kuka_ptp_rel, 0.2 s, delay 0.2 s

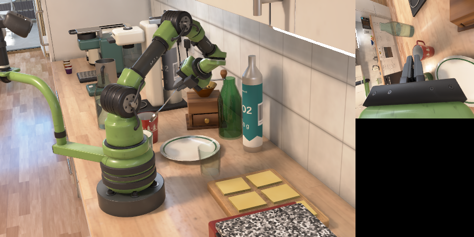R joints 16 49 88 -95 -83 131, 377 42 199, 14 82 -56, 40 -56 -72, 3. Camera -893 -658 653, 81 46 -37, 47 -88 -7

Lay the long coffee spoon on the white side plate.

PTP_REL {A1 -4.72, A2 4.30, A3 -7.06, A4 -10.05, A5 -2.16, A6 3.95}
GRIP(0.4)
